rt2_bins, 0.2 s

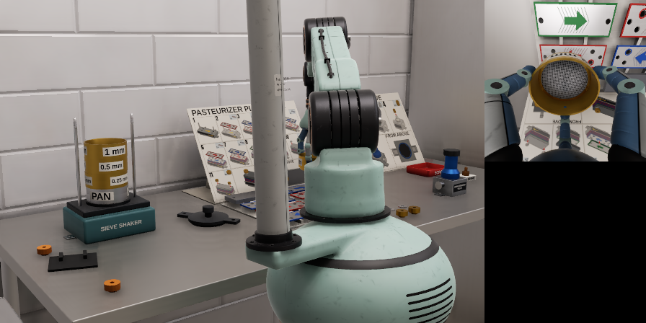R 517 -426 118, -1 1 -100, 50 86 0, 94, tips 0 -58 147, 48 27 147, -46 26 146. Base. Camera -768 779 460, 79 -58 -20, -59 -81 0

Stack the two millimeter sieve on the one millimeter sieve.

0 128 128 128 128 128 128 113 128 128 128 128 128 128 128 128 128 128 148 128
